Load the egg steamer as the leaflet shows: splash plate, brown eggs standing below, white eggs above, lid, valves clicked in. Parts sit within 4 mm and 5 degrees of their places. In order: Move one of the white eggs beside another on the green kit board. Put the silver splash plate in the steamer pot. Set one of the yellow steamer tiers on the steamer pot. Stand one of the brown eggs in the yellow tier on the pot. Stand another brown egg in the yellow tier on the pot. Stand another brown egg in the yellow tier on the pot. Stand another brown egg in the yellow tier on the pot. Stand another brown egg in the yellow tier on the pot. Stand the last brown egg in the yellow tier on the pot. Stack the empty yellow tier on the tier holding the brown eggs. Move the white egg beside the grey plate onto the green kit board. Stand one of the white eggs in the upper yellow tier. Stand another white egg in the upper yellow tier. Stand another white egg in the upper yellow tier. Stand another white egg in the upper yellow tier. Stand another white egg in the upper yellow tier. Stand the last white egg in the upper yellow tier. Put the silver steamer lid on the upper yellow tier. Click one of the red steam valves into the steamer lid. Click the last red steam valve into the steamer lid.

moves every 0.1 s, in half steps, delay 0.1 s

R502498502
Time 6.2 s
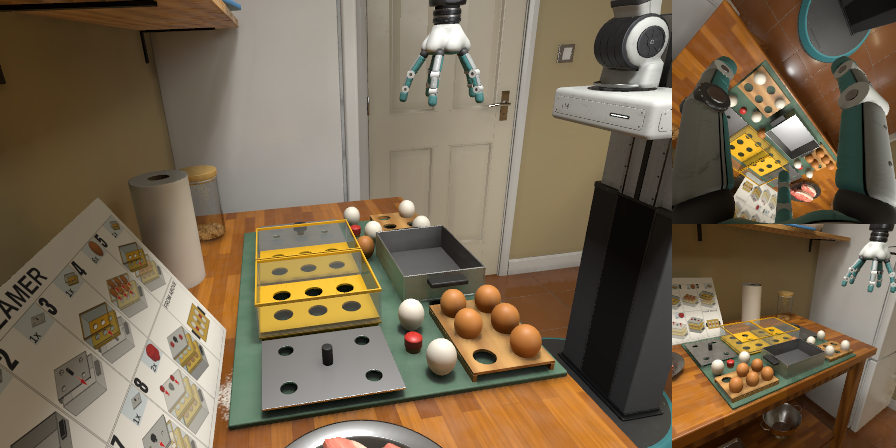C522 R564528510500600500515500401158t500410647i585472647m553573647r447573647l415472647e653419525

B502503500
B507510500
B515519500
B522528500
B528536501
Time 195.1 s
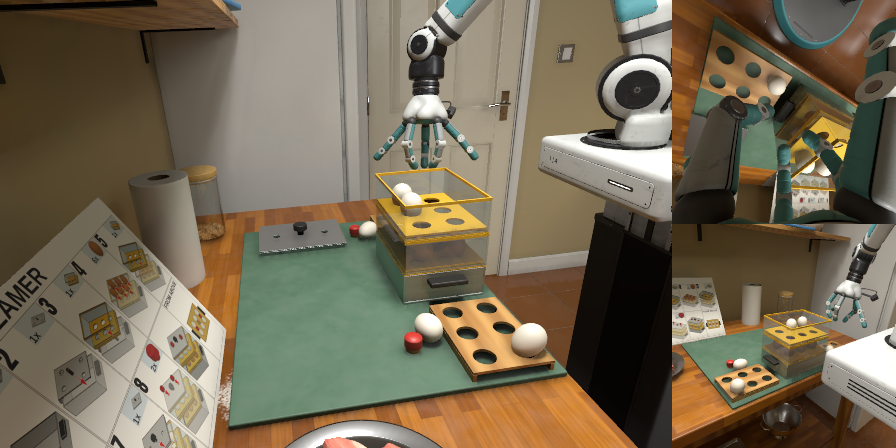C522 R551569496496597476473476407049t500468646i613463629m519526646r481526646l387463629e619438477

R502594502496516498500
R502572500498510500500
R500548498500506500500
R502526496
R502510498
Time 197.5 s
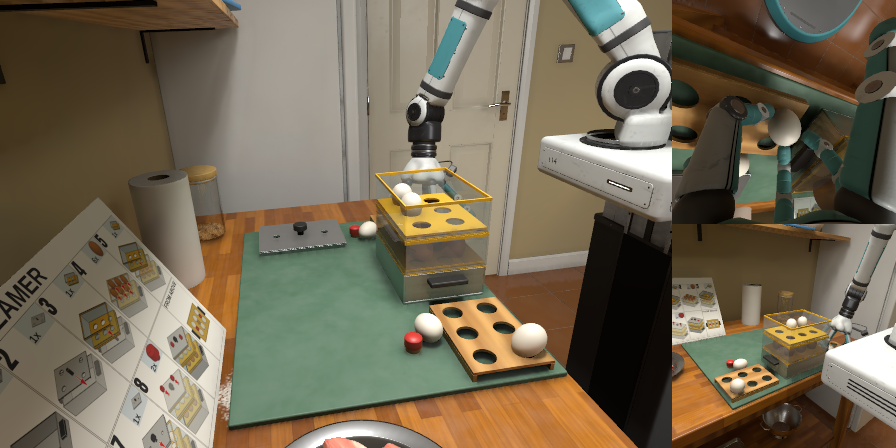C522 R550598493495597474464474410049t500468646i613463629m519526646r481526646l387463629e598449487

hold
Rt500501500m499499500r501499500
Rt500505500m497496500r503496500
Rt500508500m495493500r505493500
Rt500510500m494491500r506491500
Rt500511500m493491500r507491500
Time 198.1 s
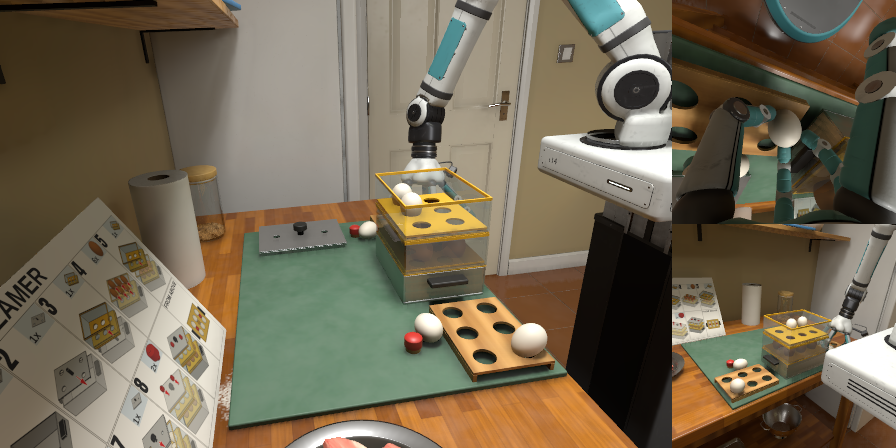C522 R550598493495597475464474410038t500473647i613463629m516522647r484522647l387463629e598449487

Rt500502499m499498499r501499499
Rt500506496i497501503m496495496r503496496l502501502
Rt500510493i494502505m494492493r506492493l505502505
Ri494502505l507503506
Ri494502505r506493496l507502506
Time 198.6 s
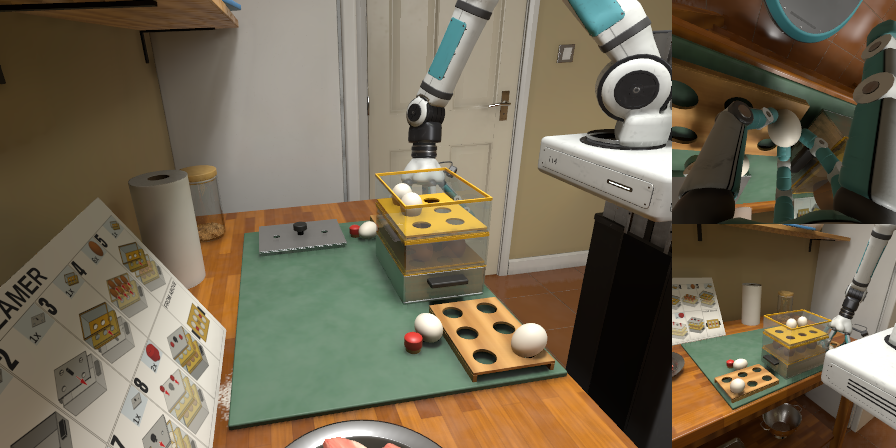C522 R550598493495597474464474410036t500475646i609465632m516521646r485521646l390464632e598449487

Ri494502505m494493496l506502505
Ri494502505l506502505
Ri494502504
R502494500i494502504
R502480500i494502504
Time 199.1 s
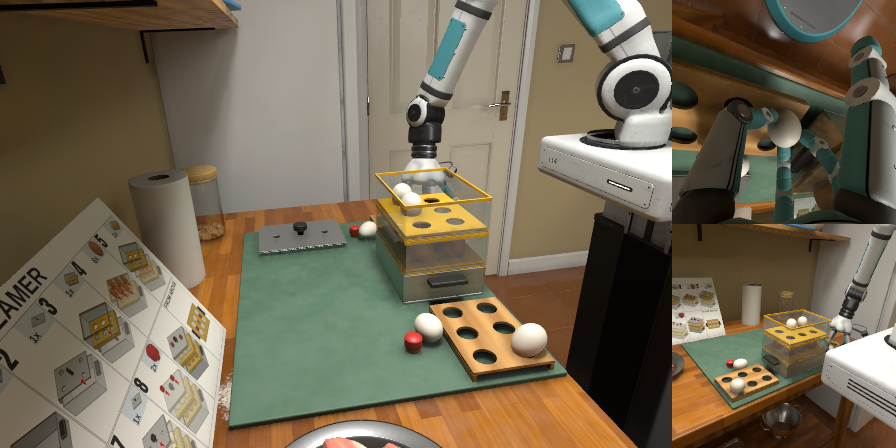C522 R550598493495597474464474410036t500475646i600467639m516521646r485521646l399467639e598449487

R502464502i493502504
R501444508
R501426512
R501410508500506500500i497501501
R502400502500512500500
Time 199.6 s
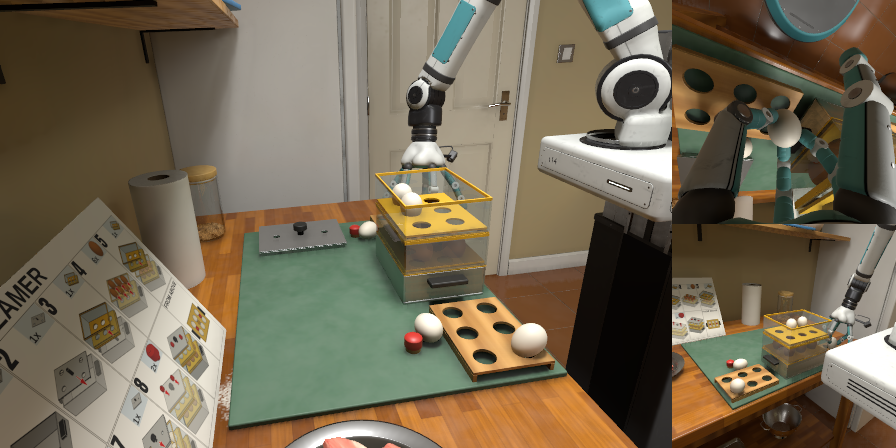C522 R550584495494597475464474410035t500475646i593470644m515521646r485521646l400468640e610441481

R502396500500514498500i497501501
R502396498502516498500
R499396488502518498500
R498402474500522498500
R494424453500530500500
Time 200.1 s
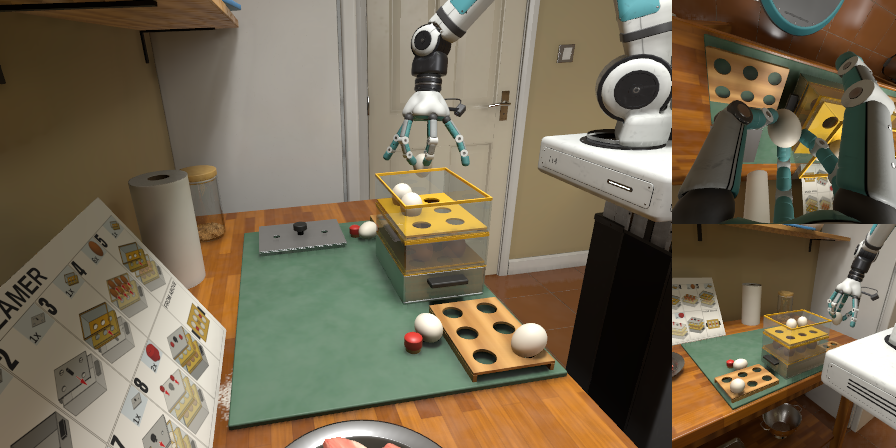C522 R550555493491597478450476417035t500475646i590471645m515521646r485521646l400468640e631434470

R492448433500534500500
R489474421500534498500
R487492415500536498500
R488504411498536500500
R490508411498536502500
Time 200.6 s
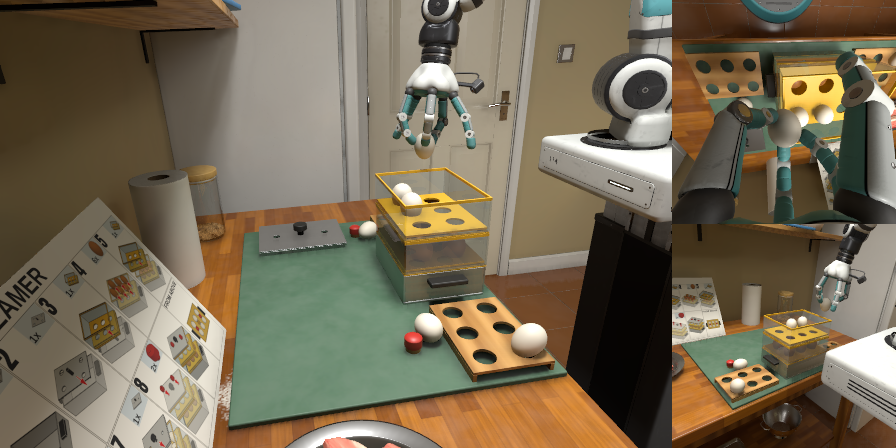C522 R547546473485597483425478438035t500475646i590471645m515521646r485521646l400468640e642434464

R490514413498536502500
R488518413498536502500
R488524413498536502500
R490526413496536504500
R489528417496534504500
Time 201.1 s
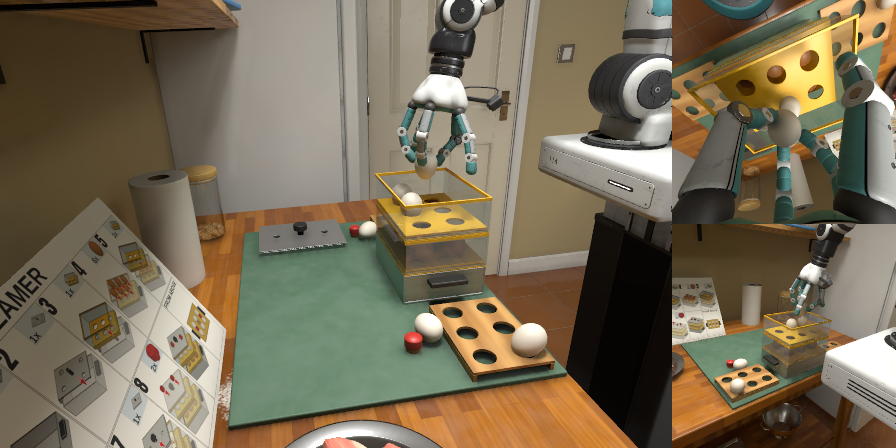C522 R543551448479597489408476467035t500475646i590471645m515521646r485521646l400468640e640434464

R490532427496530502500
R490534451498518502500
R494534479498508502500
R498524496
R500512502
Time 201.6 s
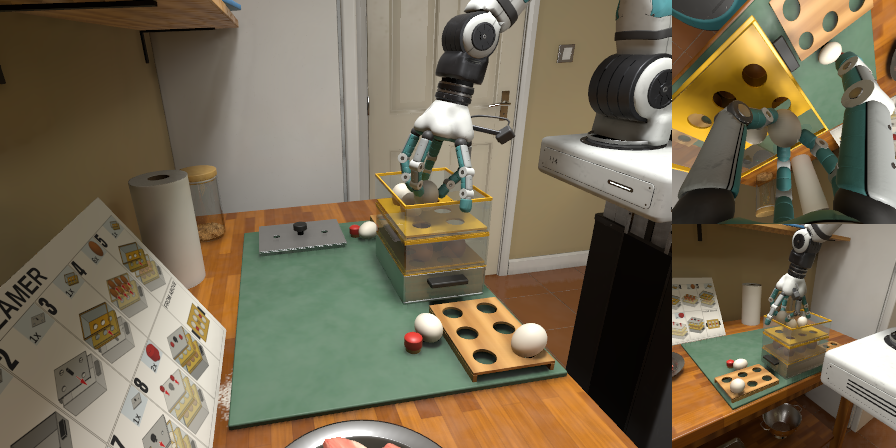C522 R540560434475597492404475486035t500475646i590471645m515521646r485521646l400468640e631434461

R500502502500500500500
hold
R502498502
Rt500510495m495493497r507494497
hold
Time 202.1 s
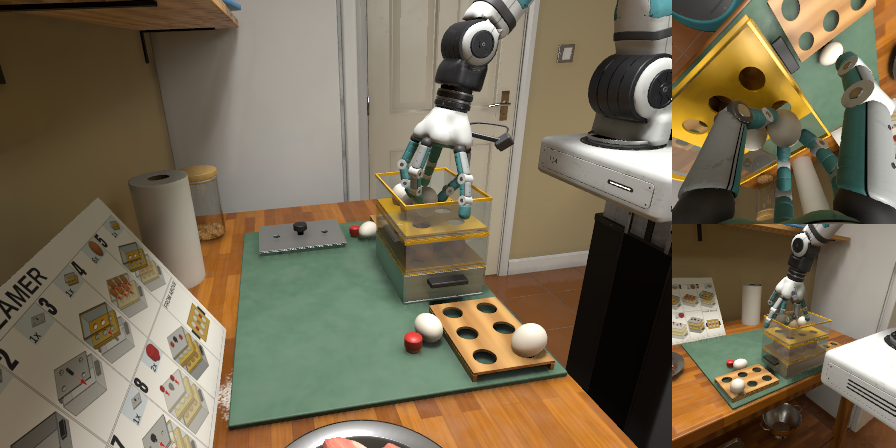C522 R540561434476597492404475486036t500475646i590471645m516521646r485521646l400468640e630434461

hold
R500498504
hold
R502498504m493492496r506493496
hold
hold
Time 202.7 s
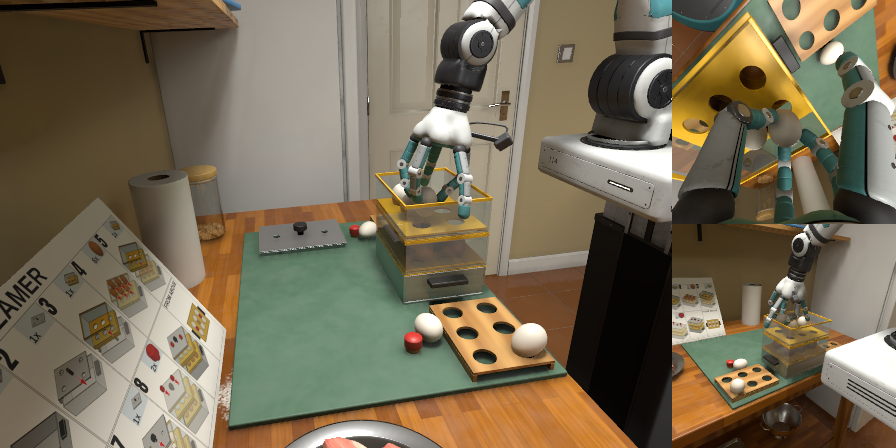C522 R540561434475597492404475486036t500475646i590471645m516522647r485521647l400468640e630434461

hold
R498510502
R496522500
R496524500
R498522500
R500518502
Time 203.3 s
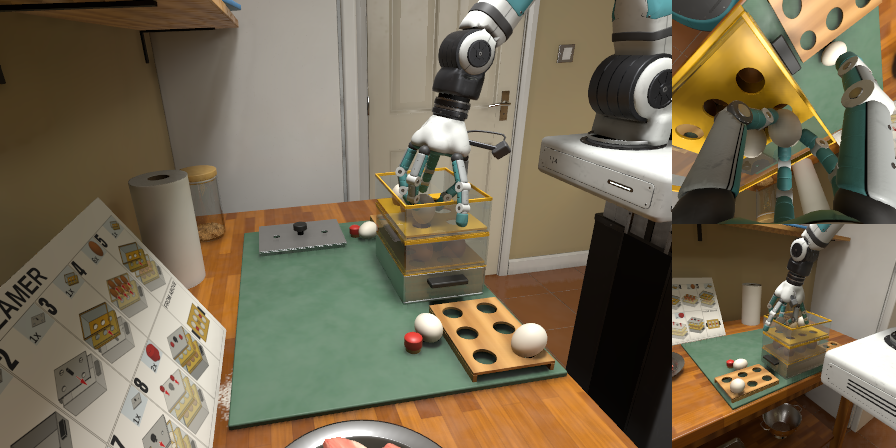C522 R539566434475597492404475486036t500475646i590471645m516522647r485521647l400468640e625435460

R500514502t500507497m495494497r504494497
R502508502t500502499m498498499r502498499
Rt500499500m500501500r500501500
Rr500501500
Rt500499500m501500500r500501500
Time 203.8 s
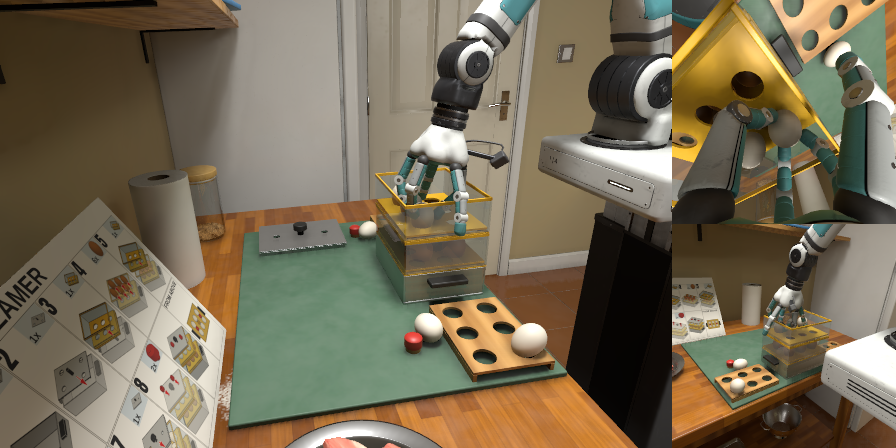C522 R539568434475597492404474486040t500474646i590471645m517523647r484523647l400468640e624436459

Rt500499500m501500500r499501500
Rt500497500m502502500r498502500
Rt500497500m502503500r498502500
hold
Rt500498500i508498496m500501499l496499497
Ri513496493l494498495
Ri513496492l491497493
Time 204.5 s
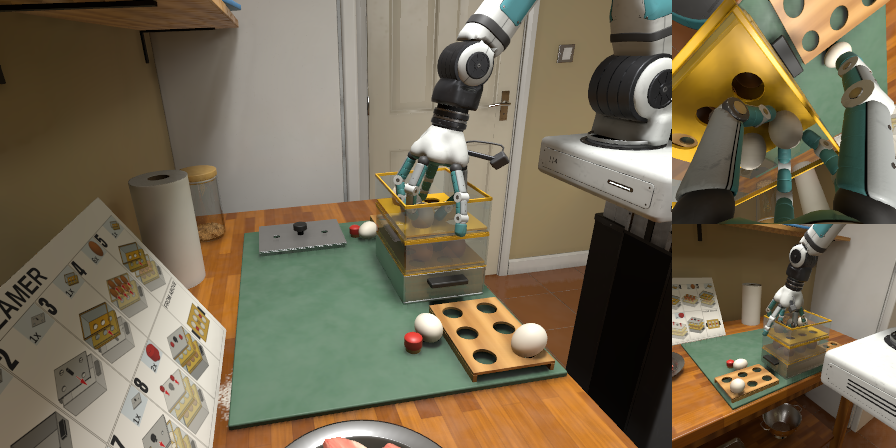C522 R539569434476597492404475486046t500470646i593470643m519526647r482525647l398467639e624436459

Rt500499500i513496491
Ri511496491l493498494
Rt500499501
R502496502i505498495l497499497
R504480504i503499498
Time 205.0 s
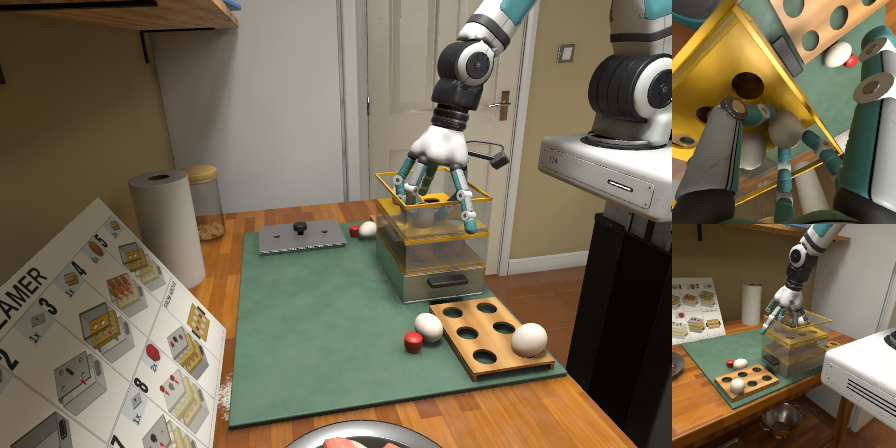C522 R539569434476597492404475486047t500469647i610464631m519526646r482525647l389464631e624436459

R506464503
R510448497498502500500
R519440486498506502500t500499500m501501501r499501500
R531436465500512502500
R541436445500516504500
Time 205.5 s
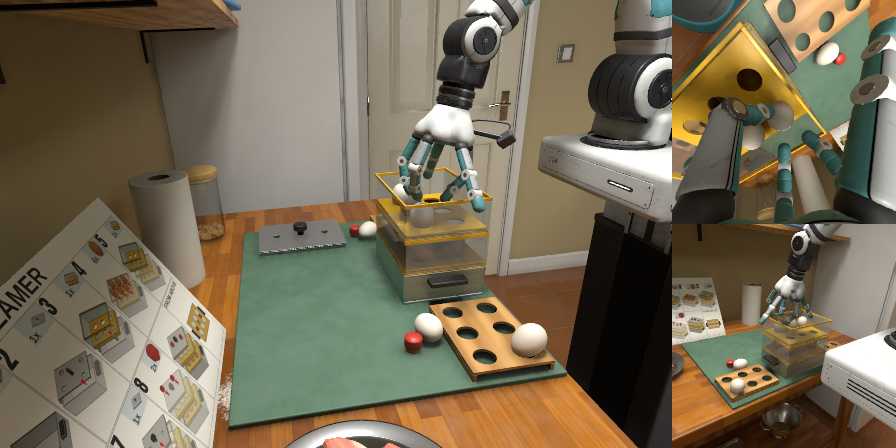C522 R542556431474596492404473489048t500468647i613463629m519526647r482526647l388464630e637434462

R544438432498520504500
R549446426496520504500
R551476424495522506500
R551510424495522506500
R544544428496520504500
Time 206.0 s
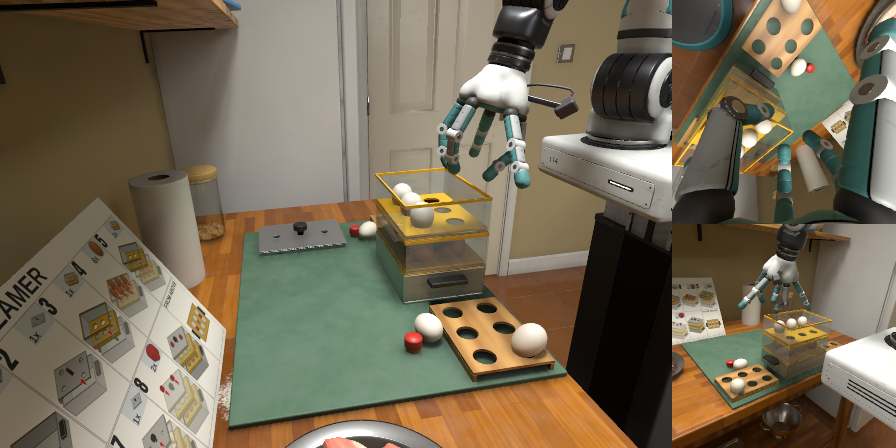C522 R555545411468595496406468509049t500468647i612463630m519527647r481526647l388464629e644434466

R540568435496518504500
R537582443496518504500
R537586447494518505500
R537586449494516505500
R536584451496516504500
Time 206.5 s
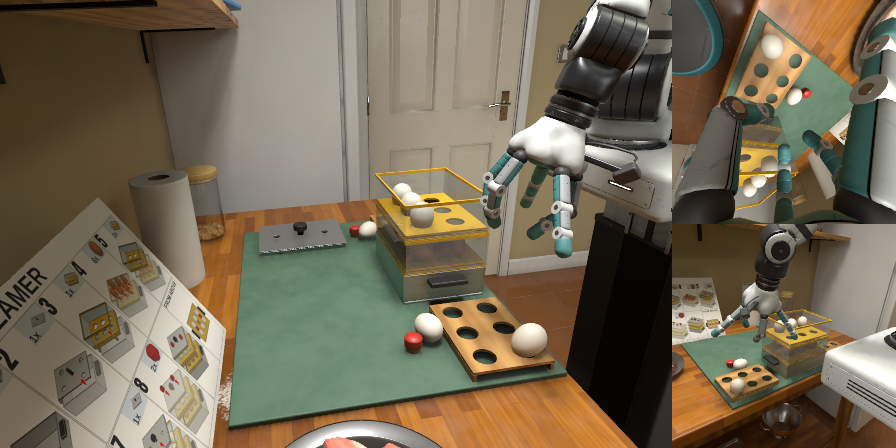C522 R566565393463593499410464526049t500468647i612463630m520527647r481526647l388464629e631435450

R534582451496516504500
R530578456494514503500
R518562473496510502500
R505544488
R500524498
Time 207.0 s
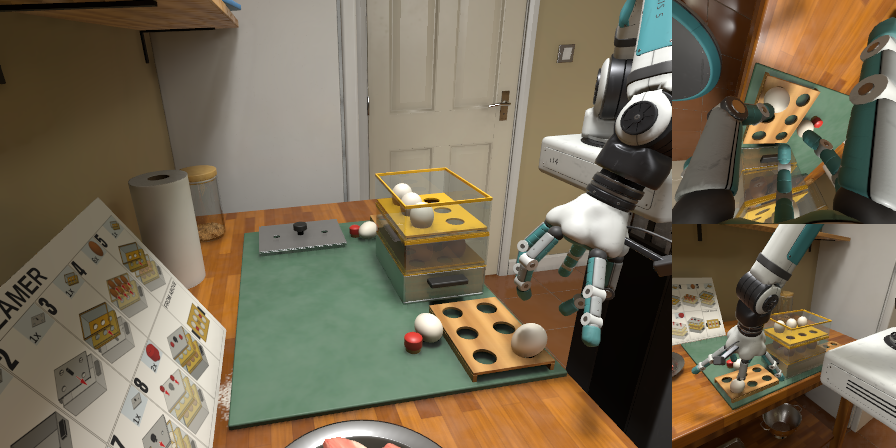C522 R573585382460592502416462538049t500468647i612463630m520527647r481526647l388464629e624443430

R500510502
R500504504498500502500
hold
R500498502500500500500
hold
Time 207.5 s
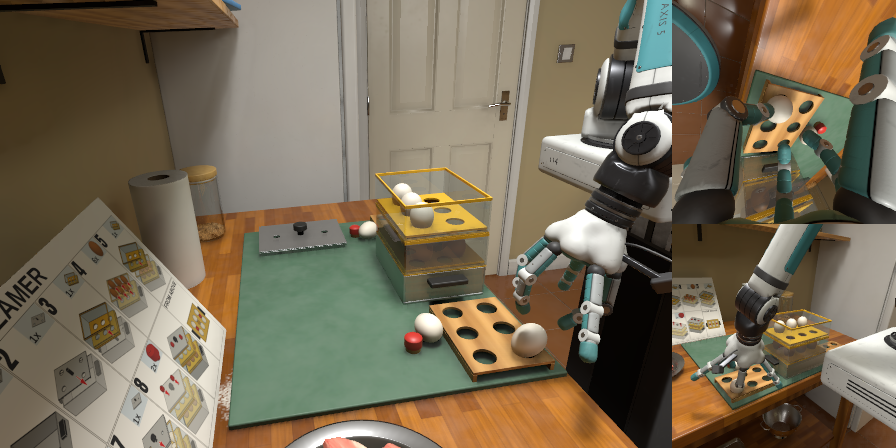C522 R572588382459591501416462538049t500468647i612463630m520527647r481526647l388464629e623444428

hold
R500510502498498500500
R496524504496496502500
R492534505496496504500
R492538503496498502500
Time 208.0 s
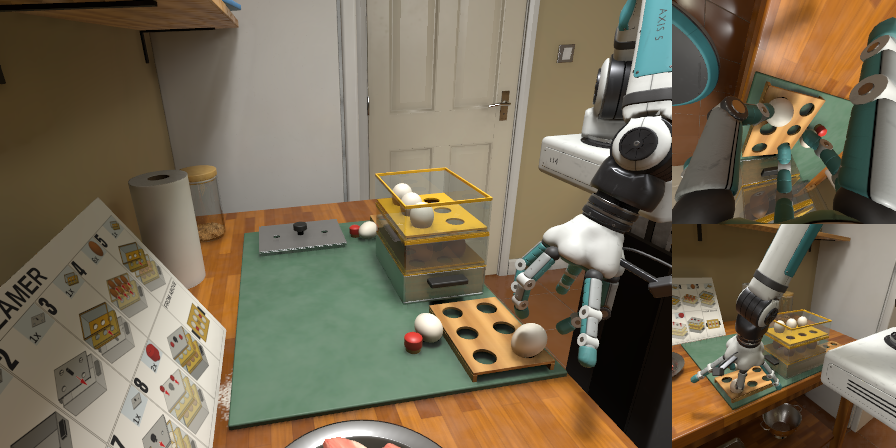C522 R571591382459591499415462537049t500468647i612463630m520527647r481526647l388464629e620446425

R494534503
R496526502
R498512502
hold
hold
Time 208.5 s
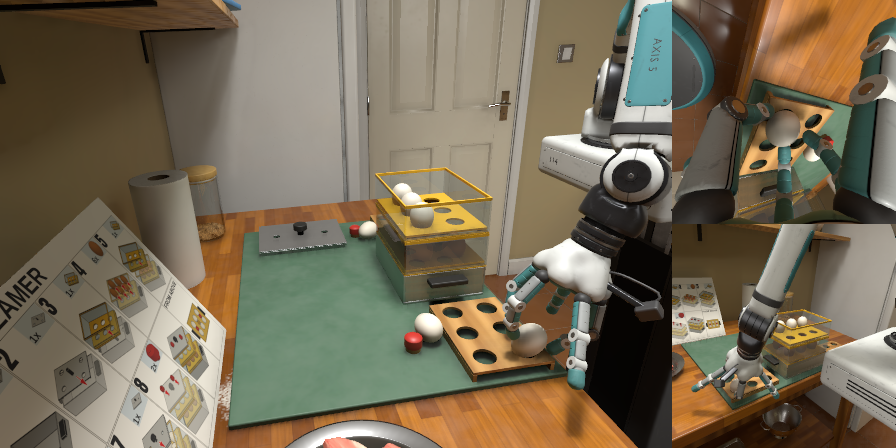C522 R570599382459591498415462537049t500468647i612463630m520527647r481526647l388464629e617449421

Rt500503500m498498500r501497500
Rt500506500m496495500r503495500
Rt500509500m494492500r505492500
Rt500510500m493491500r507491500
Rt500500499m493490499
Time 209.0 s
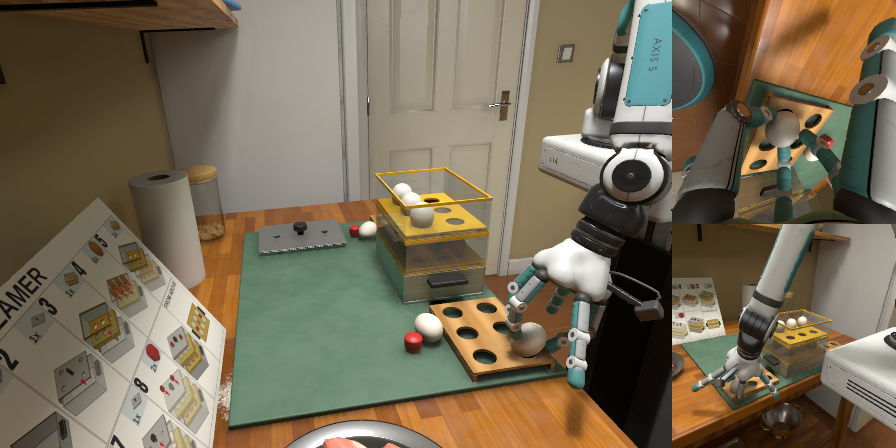C522 R570598382458591497415462537037t500473648i612463630m515521648r484522648l388464629e617449421

Rt500505498m498497498r503496498
Rt500510495i498501501m496495496r504494495l503501503
Rt500515493i495502505m494494494r506492494l506502505
Rt500515493i492503506m493492494r506491494
Rt500513494i493502505r506490495l506502505
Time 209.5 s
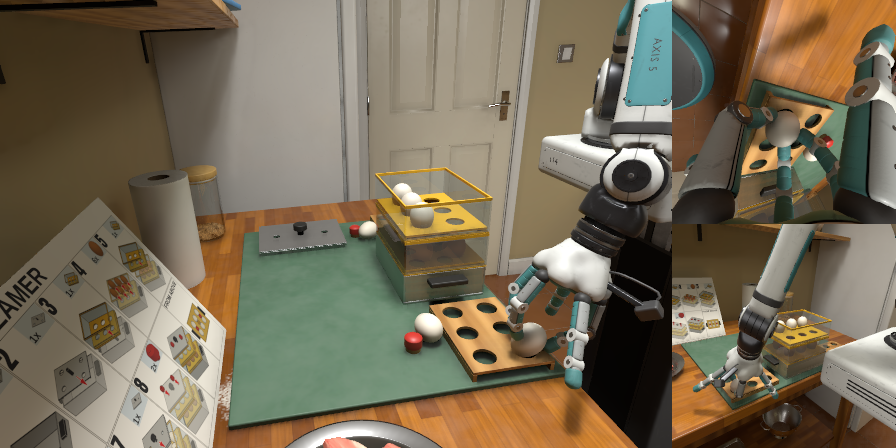C522 R570599382458591498415462537035t500474647i607465635m515520647r485521647l392465634e617449421

Ri494502505l506502505
Ri494502504l506502505
Ri494502504m495491496l506502504
R502496502l506502504
R502482502i495502503l505501503
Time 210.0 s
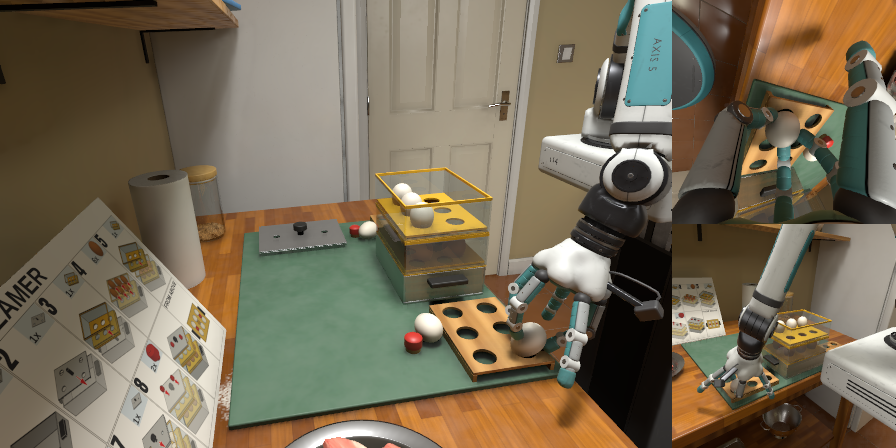C522 R570598382458591498415462537035t500474647i598468641m515520647r485521647l401468640e617449421

R502464504500498500500i494502503l505501503
R501446512502494498500
R500434522508488497500i496501502l503501502
R495426532512482497500i496501502l502501501
R491422537514478495500
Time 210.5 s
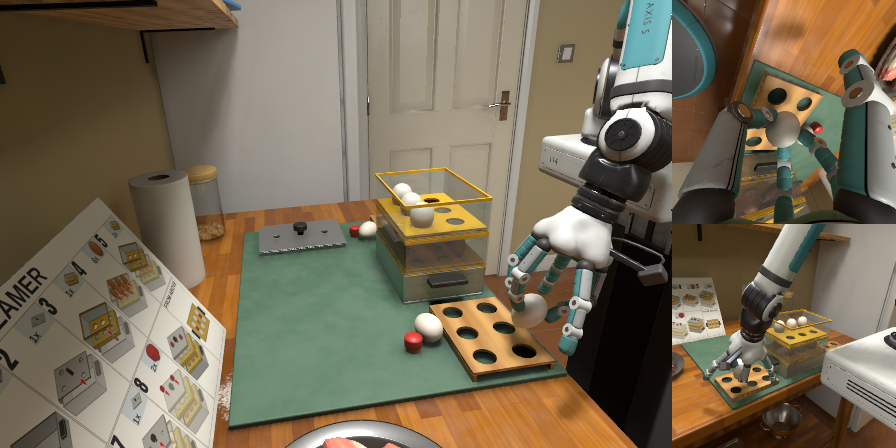C522 R569581387461592499411462525035t500474647i590471645m515520647r485521647l406470643e624441435

R490420543517476493500
R490416545519474492500l502501501
R490412545519472492500
R488408547519472494500
R488410549521472494500
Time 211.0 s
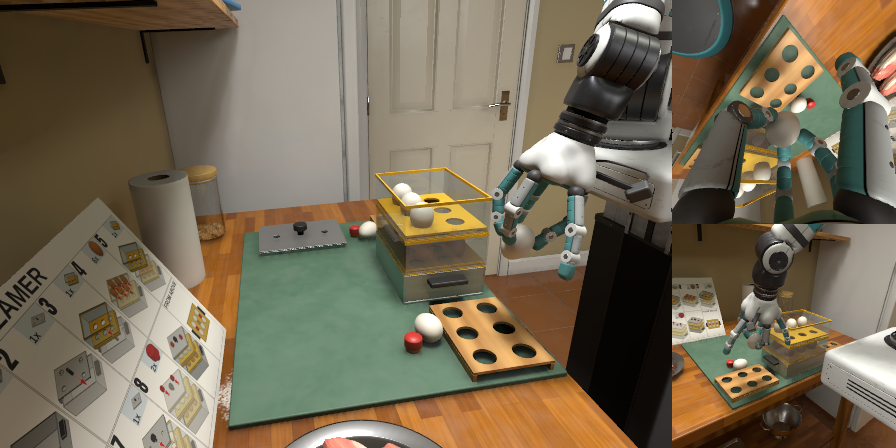C522 R566560398466594504406466498035t500474647i589471645m515520647r485521647l408470644e636434456

R488414549521470492500
R486422551521470492500
R485434555521472492500
R485454559519472492500
R483478563519470490500
